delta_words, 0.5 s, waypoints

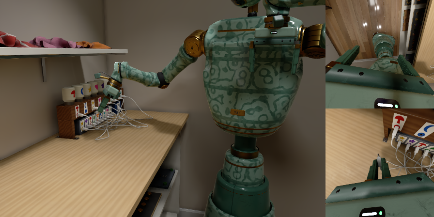R -291 268 1142, -48 86 -18, -33 1 94, 11. L 338 54 782, 0 100 0, -83 0 56, 110. Base. Camera 412, 0 22 97, 100 0 0

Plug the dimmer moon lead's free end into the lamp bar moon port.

R left 32 down 14 away 68 cw 22 close 11 L right 0 B500500500
